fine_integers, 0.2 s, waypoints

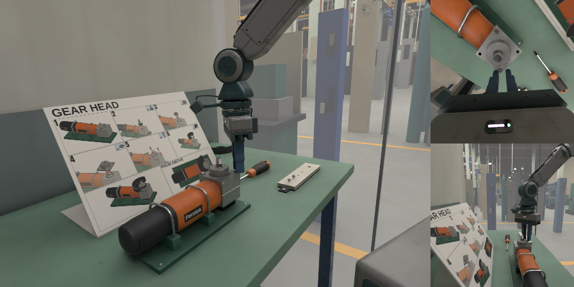R 470 200 104, -1 0 -100, 91 -41 -1, 15. Base. Camera -11 522 313, 85 -46 -25, -49 -87 -6
46985,20000,10429,-26314,-17088,213,1526,0,0,0

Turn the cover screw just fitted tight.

47955,20874,10420,-26418,-17032,86,1195,-40,0,20
